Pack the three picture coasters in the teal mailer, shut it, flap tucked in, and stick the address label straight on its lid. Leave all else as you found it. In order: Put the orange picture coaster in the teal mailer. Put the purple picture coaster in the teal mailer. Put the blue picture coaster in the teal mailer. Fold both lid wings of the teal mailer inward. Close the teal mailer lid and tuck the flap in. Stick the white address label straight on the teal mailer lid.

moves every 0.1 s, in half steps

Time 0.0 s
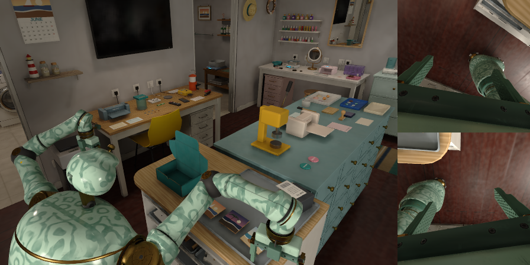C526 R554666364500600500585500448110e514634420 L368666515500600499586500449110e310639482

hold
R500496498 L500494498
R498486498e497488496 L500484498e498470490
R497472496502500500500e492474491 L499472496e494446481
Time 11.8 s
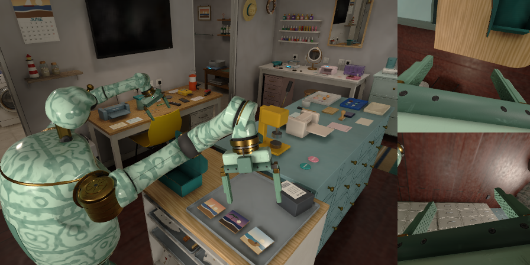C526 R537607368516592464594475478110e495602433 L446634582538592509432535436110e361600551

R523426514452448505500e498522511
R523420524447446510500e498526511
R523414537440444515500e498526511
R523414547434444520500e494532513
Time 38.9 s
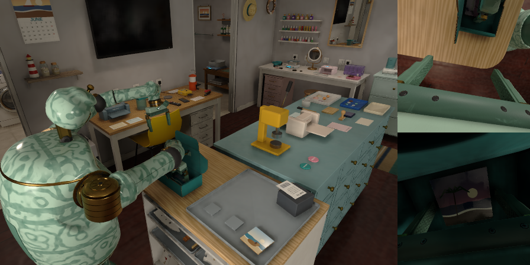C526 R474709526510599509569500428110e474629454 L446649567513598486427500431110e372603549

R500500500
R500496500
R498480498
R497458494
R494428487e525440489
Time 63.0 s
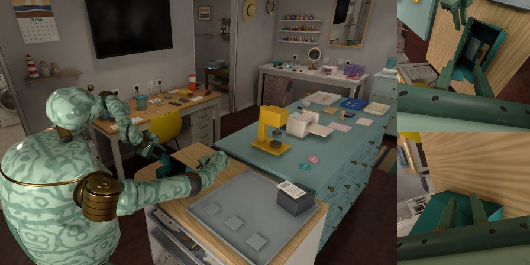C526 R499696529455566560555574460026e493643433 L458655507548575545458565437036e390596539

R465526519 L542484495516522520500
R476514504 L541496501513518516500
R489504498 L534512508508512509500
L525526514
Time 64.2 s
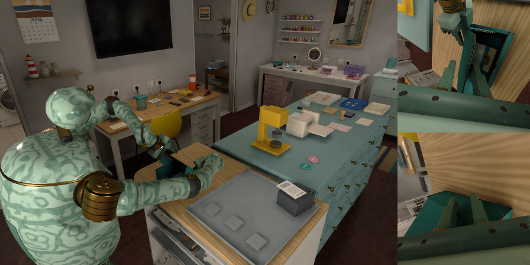C526 R495699531456566561555573460026e492645433 L469661511546577545445564447030e396603537

hold
L498498498
L498500498502500500500
L495502497511500492500
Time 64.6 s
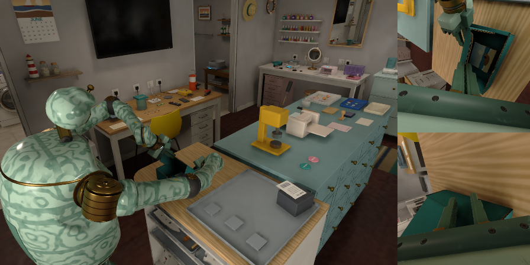C526 R495699531456566561555573460026e492645433 L469661511547575545446566447002e396603538

L493506493517500483500
L493508493522500478500
L493508493524500475500
L493508493526500475500
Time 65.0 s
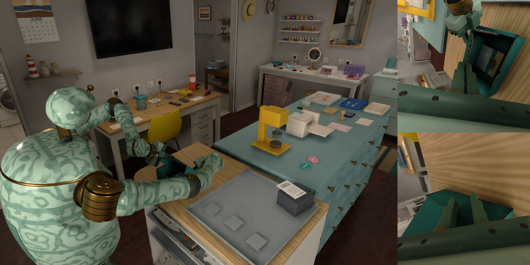C526 R495699531456566560555573460026e492645433 L468662510558560555457580458002e399604536

L495510495526500475500
L495510497526500475500
L495510497526498475500
L498510498526498473500
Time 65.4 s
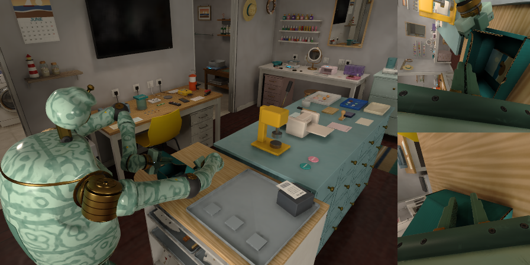C526 R495699531456566560555573460026e492645433 L467665509567537564474593474002e406609531

L500512498528500473500
L500510498526498473500e521558482
L500510498526498473500
L502510498526500473500e492594501
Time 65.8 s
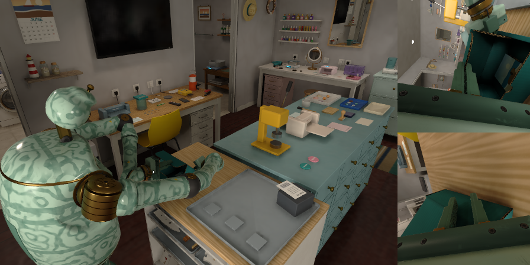C526 R495699531456566560555573460026e491645433 L467667509572509569493600493002e410622527

L500512500524500473500e462626515
L499510504524498473500e459618509
L497510507525496471500e473586495
L501510506525496471500e483566487
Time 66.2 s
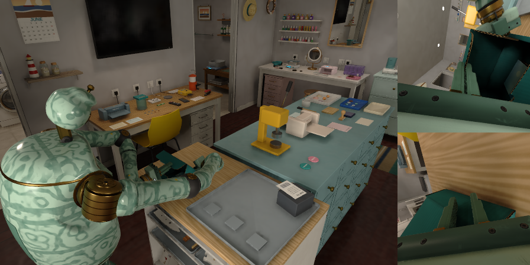C526 R495699531456566560555573460026e492645433 L467670509572482567513598512002e404644529

L503510504524496473500e487556482
L501510504522496476500e489548482
L501510504520496478500e491542481
L501506504512498488500
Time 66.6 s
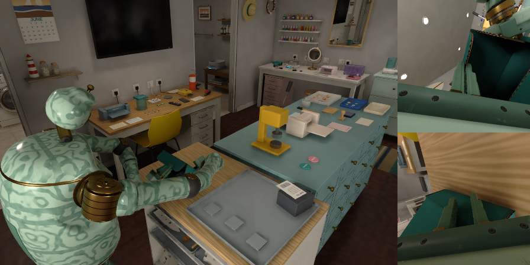C526 R495699531456566560555573460026e492645433 L467673509565456561532590531002e402653525

hold
hold
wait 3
L498500502
hold
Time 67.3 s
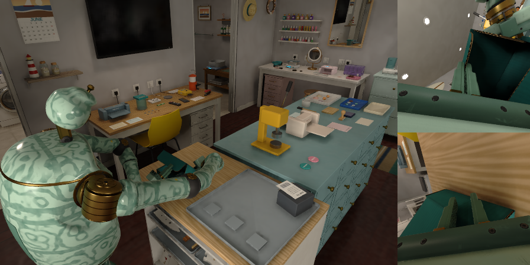C526 R495699531456566560555573460026e492645433 L468673510566456562531590530002e401654525

hold
hold
L498498500500498498524
hold
hold
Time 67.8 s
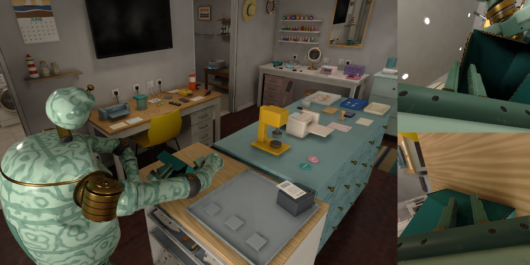C526 R495699531456566560555573460026e492645433 L467673510565456562532590531026e401654525

hold
L500504498495500505500
L500510498486500515500
L500514498480500522500e490496512
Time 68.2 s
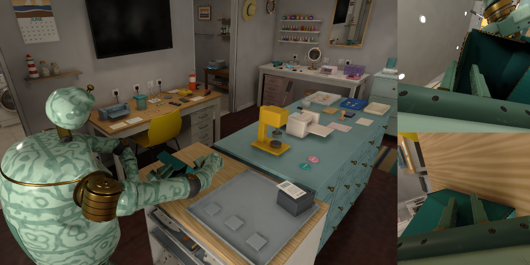C526 R495699531456566560555573460026e492645433 L467673510566460563529591528026e401653525

L500516498476500527500e484500515
L497514496476500527500e483500517
L495512497474500527500e481500518
L495512497474500527500e482498515
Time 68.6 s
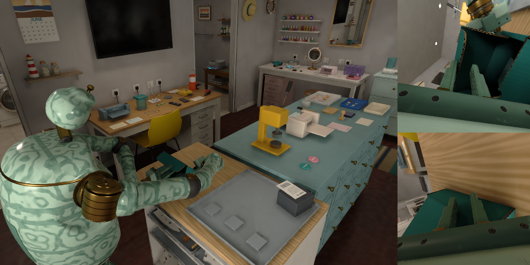C526 R495699531456566560555573460026e492645433 L467677509571489569508599508026e397654529

L495510497474500527500
L495512497474500527500
L497512496474502527500
L497510496475502529500
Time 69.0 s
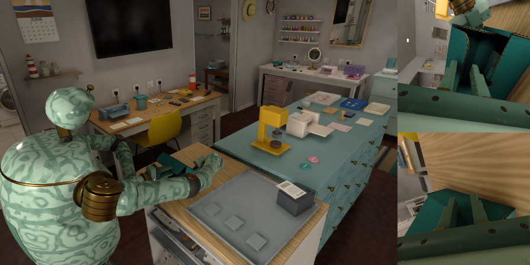C526 R495699531456566561555573460026e492645433 L466679508571513569490599491026e395651532

L497512496475500529500e500478512
L498514498474500527500e502476512
L500514498474500527500e500474512
L500514500475500529500
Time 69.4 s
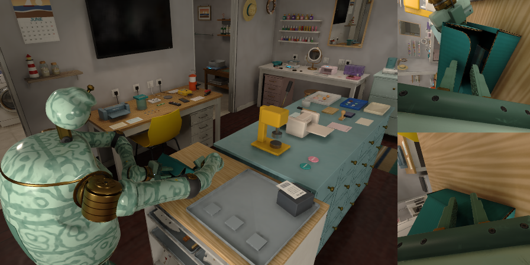C526 R495699531456566560555573460026e492645433 L465682507565544562468590470026e395647534

L500512500475500529500
L500512500474500527500
L500512500474500527500
L500512502475500529500
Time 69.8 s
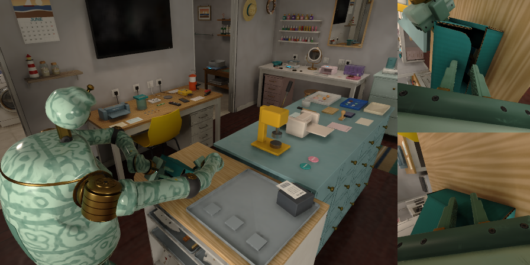C526 R495699531456566561555573460026e492645433 L464685507553567551452574453026e394642537

L501512504475500529500
L503514506476500527500
L505516507478500524500
L503518506483498519500
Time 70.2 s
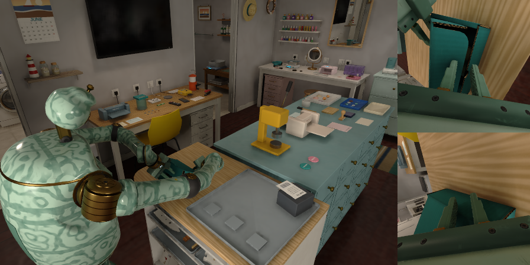C526 R495699531456566561555573460026e492645433 L464687507539585537439553442025e394639538

L498520502
L496524499
L496526499
L496526499502500498500
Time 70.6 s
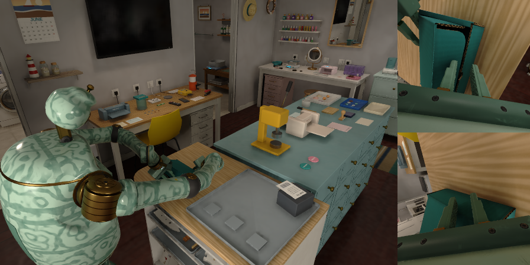C526 R495699531456566560555573460026e492645433 L464692506535587534437549440025e394641537

L496526499
L493518495
L486506488
L481492485
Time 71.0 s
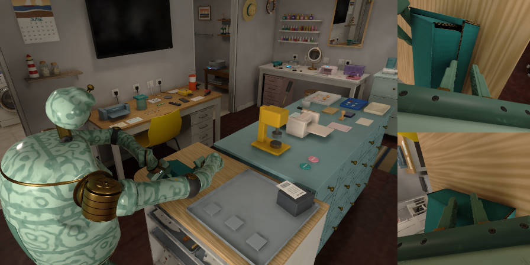C526 R495699531456566560555573460026e492645433 L462695504536587534437550440026e393644537

L483476487
L490462492
L500450498
L503448504
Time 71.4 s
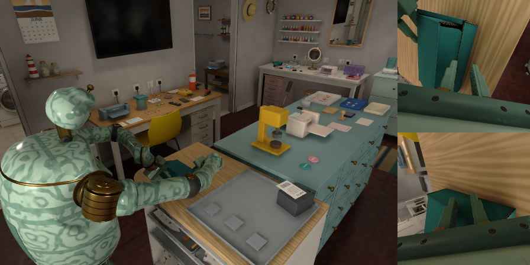C526 R495699531456566560555573460026e492645433 L460687503536587534437550440026e394639538

L503448506
L503460504
L502480502
hold
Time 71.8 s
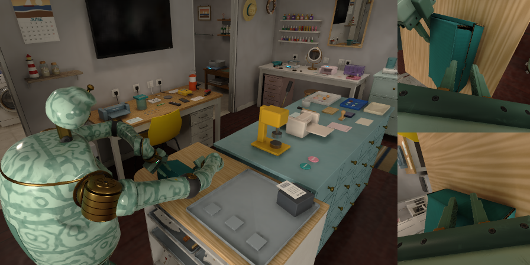C526 R495699531456566561555573460026e492645433 L461679503536587534437550440026e395633539

hold
hold
L519498517499500504474
L539498536495500507500
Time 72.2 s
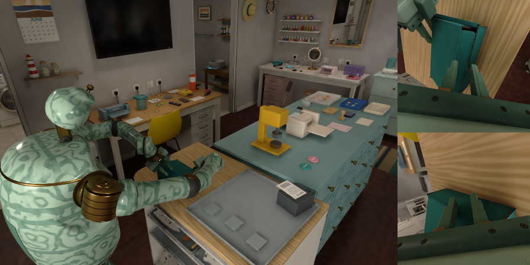C526 R495699531456566561555573460026e492645433 L464679506534588534436548439007e395633539

L549498548493500507500
L547500548491500508500
L532516531493500507500
L512536512495500507500
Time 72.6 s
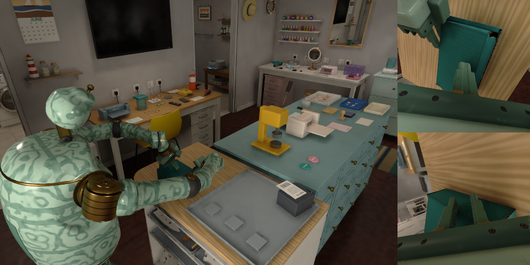C526 R495699531456566561555573460026e492645433 L472681514529591529434541437000e396634538

L500548498491500508500
L493550493490500510500
L493546493491500508500
L495536497495500505500
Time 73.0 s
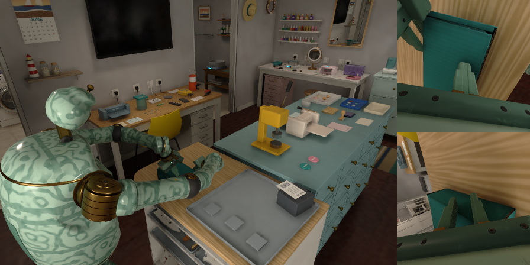C526 R495699531456566560555573460026e492645433 L471692513523595522432532434000e396640536

L498526498
L498518498
L498510500
hold
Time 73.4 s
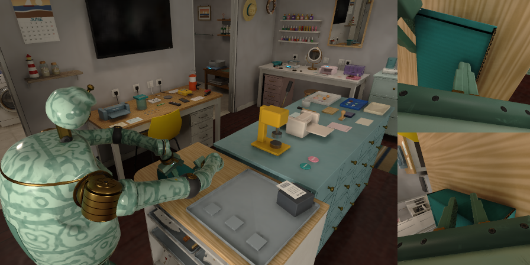C526 R495699531456566561555573460026e492645433 L471695513522595522431531434000e396642535

hold
L500502500
L500504500
L500506500
L500508500
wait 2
R517480491500500500504 L498488500
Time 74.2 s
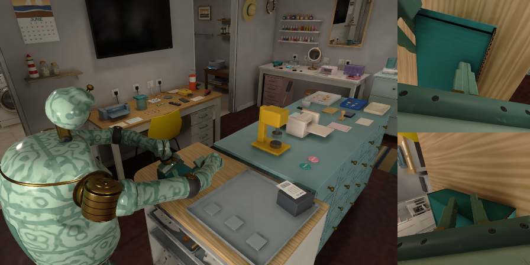C526 R495699531456566561555573460026e492645433 L471695513522595522432531434000e396642535

R535462479 L498468500
R551448468499498494500 L502444502498500502500
R556444463498496486500 L505434503495500507500
R557454465496492476500 L510428510490500512500
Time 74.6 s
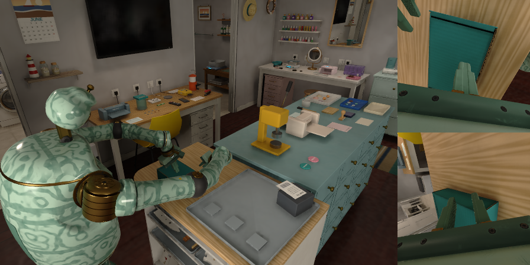C526 R505689525459569559559570460030e498640427 L471685514520596520431528434000e398635536

R553468468494488469500 L517426515485500517500
R548476473494488465500 L522424518484500521500
R546480473492488465500 L520426519482500522500
R546480473492488467500 L517434513483500517500
